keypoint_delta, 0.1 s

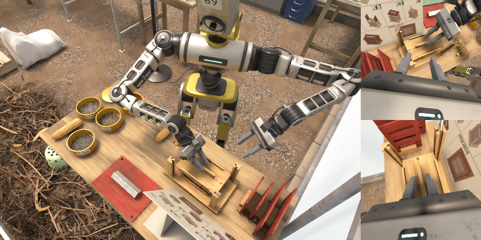R 106 879 454, 54 70 -46, -65 0 -76, 25. L 246 766 466, -67 71 -20, -28 0 96, 48. Base. Camera 1012, 1 79 62, 100 -1 0

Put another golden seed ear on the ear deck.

R488468507492500484486500490 L467498521509509501517509494 B500500500
